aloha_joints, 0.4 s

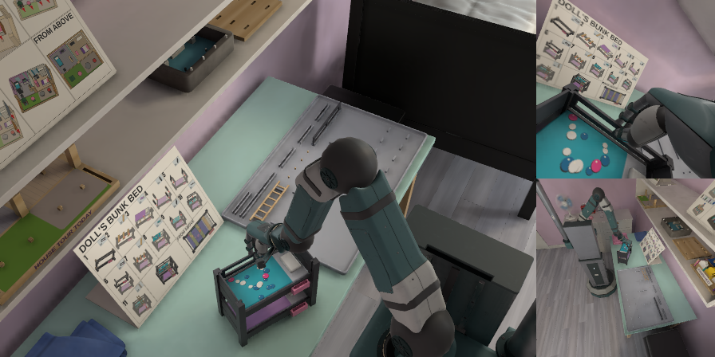R joints 107 35 131 -28 8, -66 -466 206, 5 -12 -99, -41 -91 9, 0, tips 14 38 123, 24 53 125, 5 53 125. Torso joints 757. Base. Camera 656 69 1508, -55 -37 -75, -55 83 -1
[1.876, 0.617, 2.282, -0.496, 0.147, 0.00, 0.014, 0.038, 0.123, 0.024, 0.053, 0.125, 0.005, 0.053, 0.125, 0.757, 0.000, 0.000, 0.000]

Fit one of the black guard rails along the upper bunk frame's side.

[1.876, 0.622, 2.282, -0.499, 0.147, 0.15, 0.014, 0.030, 0.124, 0.024, 0.065, 0.126, 0.005, 0.062, 0.125, 0.757, 0.000, 0.000, 0.000]
